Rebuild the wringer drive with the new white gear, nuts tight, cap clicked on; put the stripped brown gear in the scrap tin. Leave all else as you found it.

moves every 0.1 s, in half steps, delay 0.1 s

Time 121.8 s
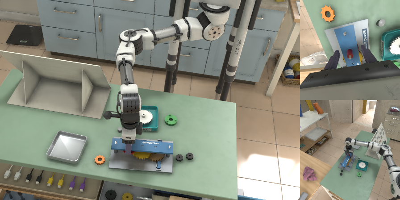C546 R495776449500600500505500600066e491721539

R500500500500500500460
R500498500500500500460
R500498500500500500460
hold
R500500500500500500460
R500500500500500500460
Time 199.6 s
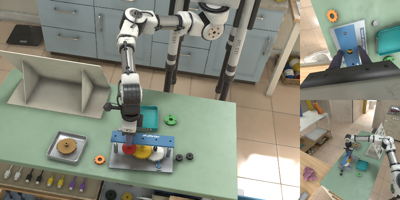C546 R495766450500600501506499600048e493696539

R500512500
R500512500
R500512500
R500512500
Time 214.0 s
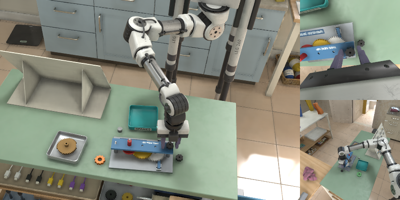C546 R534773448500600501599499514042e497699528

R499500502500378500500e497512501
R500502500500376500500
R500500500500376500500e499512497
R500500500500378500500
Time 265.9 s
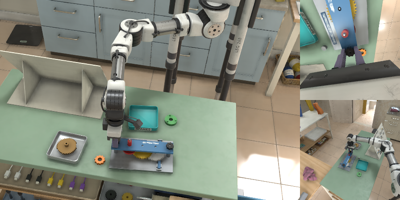C546 R483773450501600501485501401026e490709539

R501498498499622502500
R501498498499622502500e500496500
R499498497499614502516
R499498497499576502500
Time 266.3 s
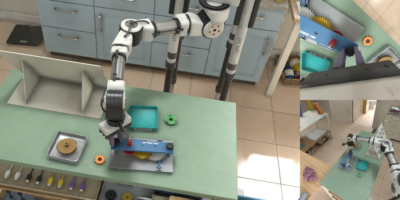C546 R483773450501600501416501445026e490708539

hold
hold
R500498500
hold
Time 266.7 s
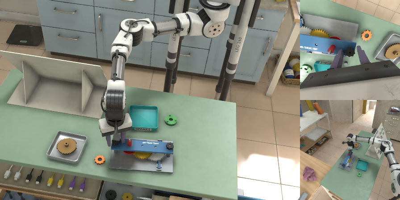C546 R483773449501600501406501466042e491708539

hold
hold
hold
R501500503500454500500e499494502
R501498503500406500500
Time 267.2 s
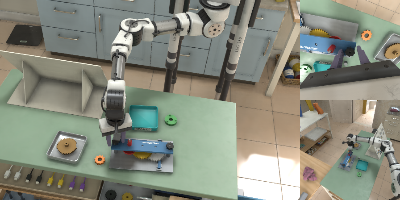C546 R483773450500600501406501465042e490708539

R502498501500380500500
R502500501501378498500e500504500
R500502500503378499500
R498500499502378501500e501500498
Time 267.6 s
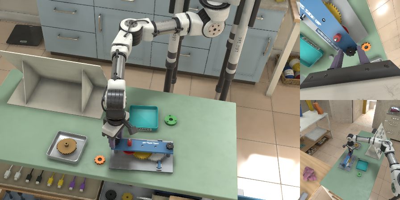C546 R483773450501600501461501408042e490708540

R500500500500378500500
R500500500500378500500e499500502
R502500501501378498500
R500500500501376498500e501500498
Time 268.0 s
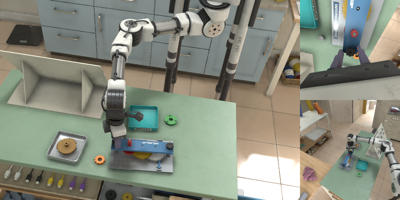C546 R483773450500600500543500410042e490709540

R500500500500376500500
R500500500500378500500e500500500
R500498500502378501500
R500500500502378501500
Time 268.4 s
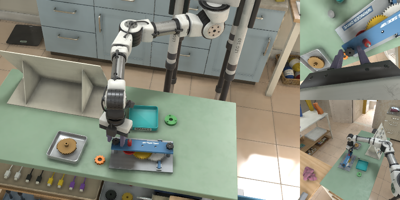C546 R483773450501600500596499472042e490710540

R500502500500378500500e499502497
R500500500501378498500
R499500502500378500500
R500502500500378500500
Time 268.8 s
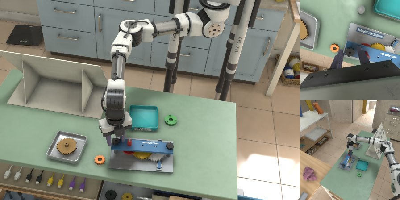C546 R483773450501600501584499554042e490710540

R500500500500378500500
R500498500502378501500e501492498
R500500500502376501500
R500500500500376500500e500490500
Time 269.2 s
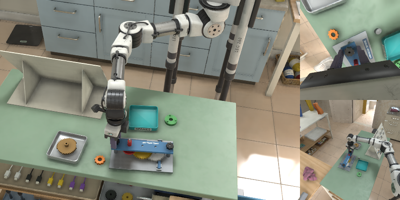C546 R483773450500600501516499599042e490711540

R501500498501378498500
R500500500500378500500
R500502500500378500500
R499500502500386500460
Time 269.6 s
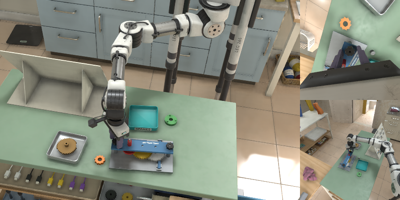C546 R483773450500600501436500577042e490711539

R500498500500424500460e500490500
R500500500500468500460
hold
hold
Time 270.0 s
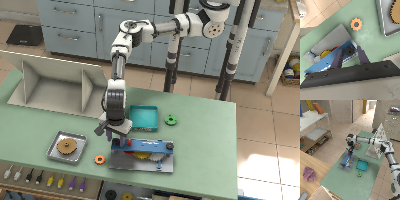C546 R483773450500600500409500542035e490710540

R500500500500500500472
hold
hold
R500500500500548500500
R500500500500594500500
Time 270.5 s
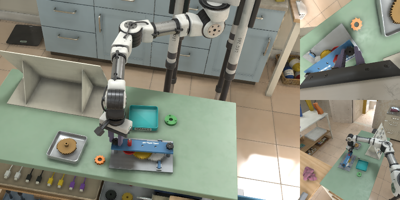C546 R483773450500600500410500544026e490711540

R500500500500620500500
R500500500500622500500e501492498
R500500500500622500500
R497500501499622502500e500488500
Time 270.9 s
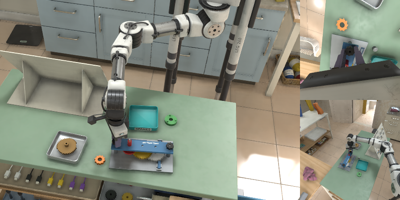C546 R483773450501600501470499595026e490711539

R499500502499622502500
R499500502499624502500
R499500502499624502500
R499500502499622502500
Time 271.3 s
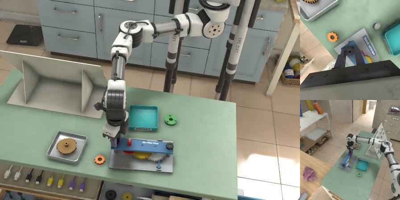C546 R483773450501600501551499586026e490711539

R499500502499622502500
R499500502499622502500e500482500
R500500500499622502500
R502500501499622502500e500484504
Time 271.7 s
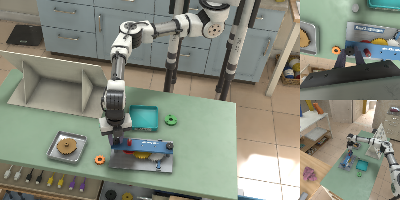C546 R482773450501600501598499519026e490711539

R502500501499622502500
R502500501499622502500e498494499
R503500499499622502500
R503500499499622502500e500494500
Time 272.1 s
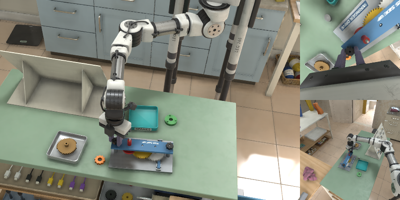C546 R482773450501600501579500439026e490710539

R504500500499622502500
R505500498499622502500e501494498
R505500498500622500500
R506500497500622500500e502492497
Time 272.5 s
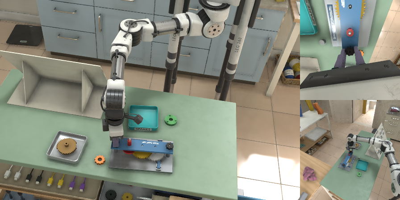C546 R482773450500600501507501400026e490709540

R505500496499622502500
R505500496499622502500e501492498
R505500498497622501500
R504500498497614501516e500494500
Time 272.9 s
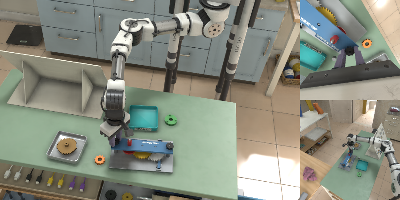C546 R482773450500600501430501429026e490708539

R504500498497574501500
R504500498499532502500
hold
hold
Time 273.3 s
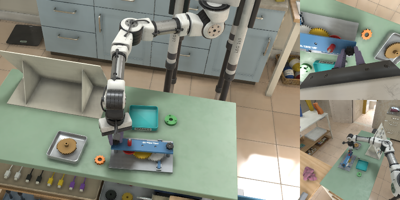C546 R482773450500600501406501466030e490708539

hold
hold
hold
R500500500500452500500
R500500500501406498500e500500500
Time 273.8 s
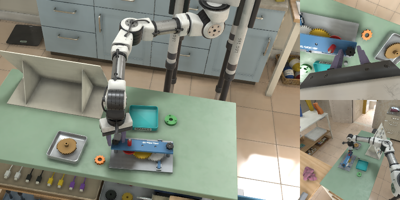C546 R483773450500600501406500466042e490707539

R500500500501380498500
R500500500501378498500
R500502500500376500500e499506502
R500500500500378500500
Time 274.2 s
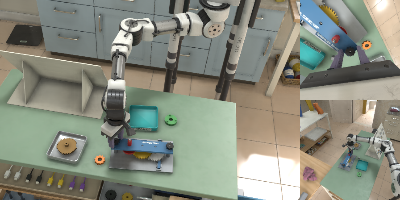C546 R483773450501600501452501412042e490709539

R500498500500378500500e500498500
R500500500501378498500
R498500499502378501500e501498498
R500500500502378501500
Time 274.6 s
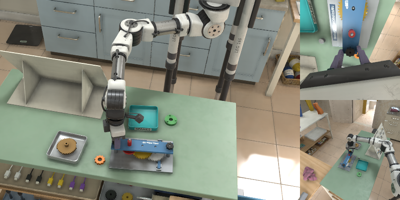C546 R483773450500600500534500406042e490709540

R500500500500376500500
R500502500501376498500e500506500
R500500500501378498500
R500500500502378501500e501496498
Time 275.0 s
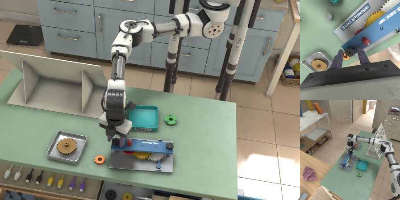C546 R483773450501600500593500464042e490710540

R502500501500378500500
R500500500500378500500e498498499
R500500500500378500500
R500500500502378501500
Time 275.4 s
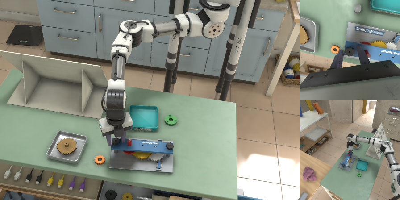C546 R483773450501600501589499545042e490710540

R500502500502378501500e501502498
R498500499500378500500
R500500500501378498500e500498500
R502498501501378498500
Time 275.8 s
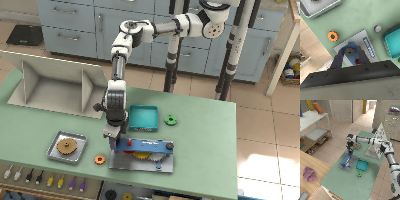C546 R483773450500600501525499597042e490711540

R500500500500376500500e500496500
R500502500500376500500
R498500499500378500500e500500500
R500498500500386500460
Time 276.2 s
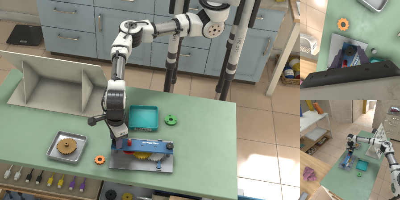C546 R483773450500600501444500583042e490711540

R500500500500424500460
R500500500500468500460
hold
hold
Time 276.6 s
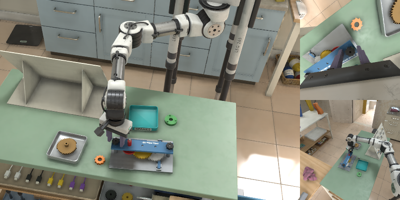C546 R483773450500600501409500542042e490711540

hold
R500500500500500500465
hold
hold
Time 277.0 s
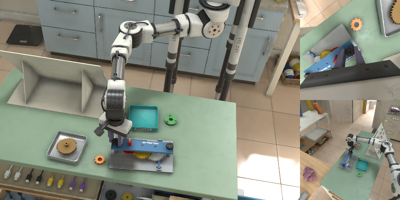C546 R483773450500600500409500542026e490711540

hold
R500500500500548500500e500494496
R500500500500594500500
R500500500500620500500
R500500500500622500500
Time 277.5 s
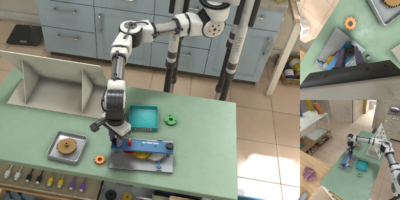C546 R483773450500600501433500574026e490711540

R500500500500622500500
R500500500499622502500e500488500
R500500500499622502500
R500500500499624502500e500488500
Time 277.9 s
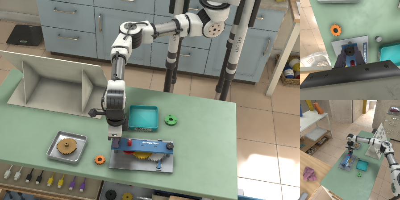C546 R483773450501600501511499599026e490712539

R500500500499624502500
R500500500499622502500
R502500501499622502500e500492500
R502500501499622502500
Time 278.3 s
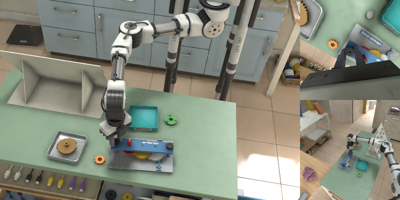C546 R483773450501600501582499558026e490711539

R502500501499622502500e499492502
R502500501499622502500
R502500501499622502500e499494502
R502500501499624502500
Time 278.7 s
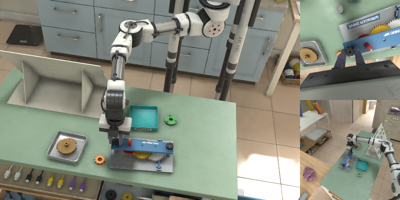C546 R482773450501600501597500477026e490710539

R502500501499624502500e499494502
R502500501499622502500
R502500501499622502500e500494500
R503500499499622502500
